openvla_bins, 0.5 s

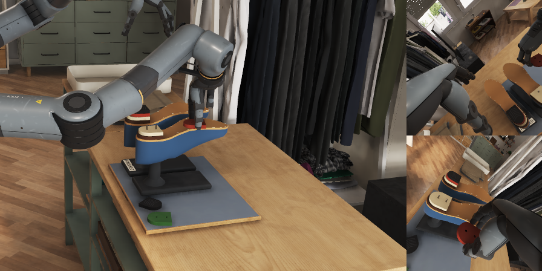R -15 -41 1499, -6 94 34, -11 -35 93, 44, tips 17 15 123, 26 75 125, 6 76 124, -13 41 59. L -150 -279 1621, -7 93 35, -96 3 -27, 96, tips 17 13 122, 29 -106 123, 6 -107 125, -18 -107 121. Camera 729, 7 -93 -36

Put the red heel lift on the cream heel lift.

83 124 157 131 80 110 78 129 128 128 128 128 128 128 128 128 128 129 127 128 128 128 128 128 128 255 128 128 128 128 128 128 128 128 128 128 128 128
